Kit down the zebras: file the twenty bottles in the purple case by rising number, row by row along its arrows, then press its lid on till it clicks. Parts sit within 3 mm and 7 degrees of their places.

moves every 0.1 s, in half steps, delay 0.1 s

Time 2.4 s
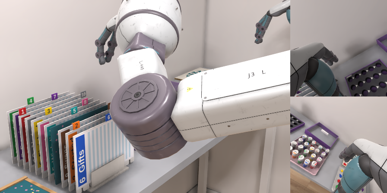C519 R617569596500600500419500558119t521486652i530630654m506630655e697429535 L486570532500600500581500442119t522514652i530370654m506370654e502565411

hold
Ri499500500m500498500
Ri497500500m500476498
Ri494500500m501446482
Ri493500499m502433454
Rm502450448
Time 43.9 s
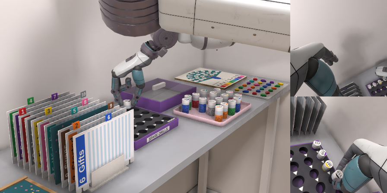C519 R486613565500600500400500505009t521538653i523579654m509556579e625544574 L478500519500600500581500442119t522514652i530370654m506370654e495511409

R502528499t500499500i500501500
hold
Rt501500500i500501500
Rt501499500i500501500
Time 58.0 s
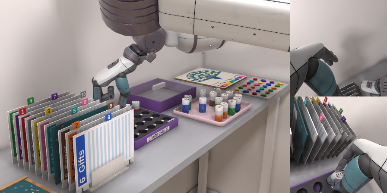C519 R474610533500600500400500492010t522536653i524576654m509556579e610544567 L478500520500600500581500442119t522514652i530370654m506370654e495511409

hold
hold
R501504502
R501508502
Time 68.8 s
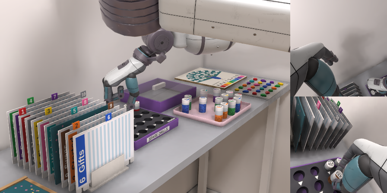C519 R481613541500600500400500490010t521536653i524576655m509555578e618547571 L478500519500600500581500442119t522514652i530370654m506370654e495511409

R500500500
R500504500t502513497i502487496
R500518500t501505499i501495499
R500532500t500499500i500501500
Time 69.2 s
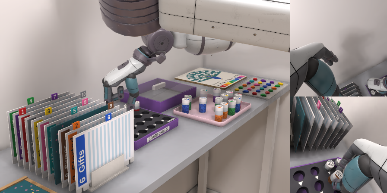C519 R481613541500600500400500490010t521536653i524577655m509555578e617547570 L478500519500600500581500442119t522514652i530370654m506370654e495511409

R501526502
Rt500499500
Ri500501500
Rt500497500i499503500
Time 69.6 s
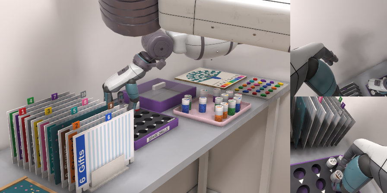C519 R481618541500600500400500490013t521534653i524578655m509555578e617549570 L478500519500600500581500442119t522514652i530370654m506370654e495511409

R499498498t500493500i499509500m500499504
R499490498t500491500i498510500m500500507
R500468500t500495500i499507500m500501509
R505448503t500499500m500500508e507470510
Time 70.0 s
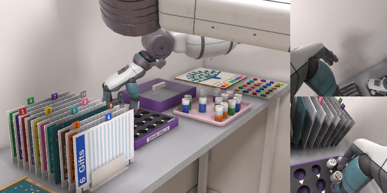C519 R481616541500600500400500490024t521527653i522588655m509555583e617549570 L478500519500600500581500442119t522514652i530370654m506370654e495511409

R530450518500504500500m500500507e530468522
R558464535500510500500m500500503e560476532
R581484547498514499500m499500502e580488537
R588492551498514501500m499499502e588492536
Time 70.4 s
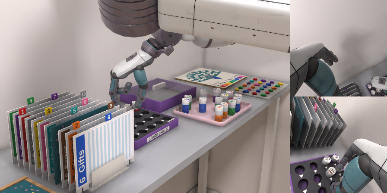C519 R487608544500600501400500493025t521527653i522589655m509555591e624543574 L477500519500600500581500442119t522514652i530370654m506370654e495511409

R591502552499514498500e593496533
R589500553499514498500e594494528
R589500553499514498500e595492524
R591502552499514498500e594492520
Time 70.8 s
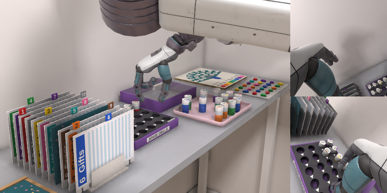C519 R508607557500600500400500505024t521527653i522589655m508554593e643542581 L478500519500600500581500442119t522514652i530370654m506370654e495511409

R591500552500516500500e594490516
R591500552500516500500
R591500552499514498500
R590500550499514498500
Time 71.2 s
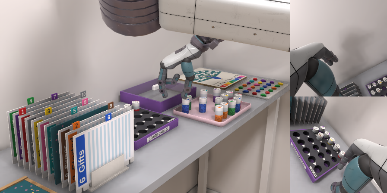C519 R527607568499600500401499517024t521527653i522589655m508554593e664540584 L478500519500600500581500442119t522514652i530370654m506370654e495511409

R588500551499514498500
R589500553499514498500e591482498
R589500555500514500500e590480494
R591500552500516500500e589480490
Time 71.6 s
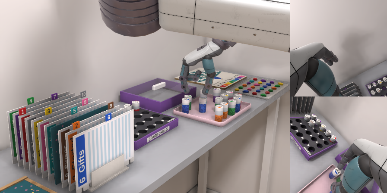C519 R547607578500600500404500527024t521527653i522589655m508554593e683538584 L478500519500600500581500442119t522514652i530370654m506370654e495511409

R591500552499516498500
R588502551499514498500
R583514548499512498500
R571524541500512500500
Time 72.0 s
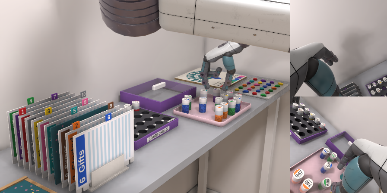C519 R566607589500600500407500537024t521527653i522589655m508554593e702535582 L478500519500600500581500442119t522514652i530370654m506370654e495511409

R543520525
R515508508
hold
hold
